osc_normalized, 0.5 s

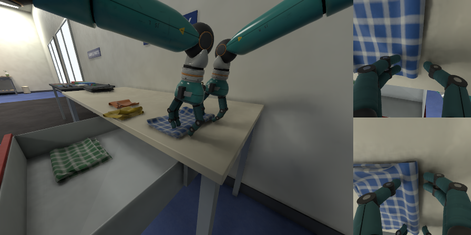R 645 -192 825, 12 11 -99, -74 -65 -16, 44, tips 0 -31 146, 12 30 146, -12 30 147. L 535 -66 826, 12 11 -99, -74 -65 -16, 44, tips 0 31 145, 12 -30 147, -12 -30 147. Base. Head -6 20. Camera 193 -9 985, 93 -9 -34, -10 -99 0

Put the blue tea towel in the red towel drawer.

[0.015, 0.009, -0.029, -0.013, 0.015, 0.000, 0.42, 0.000, 0.030, 0.000, 0.000, -0.031, 0.000, 0.000, -0.036, 0.000, 0.008, 0.010, -0.027, -0.013, 0.016, 0.000, 0.43, 0.000, -0.036, -0.001, 0.000, 0.039, 0.000, 0.000, 0.029, 0.000, 0.000, 0.000, 0.000, 0.000, 0.000]
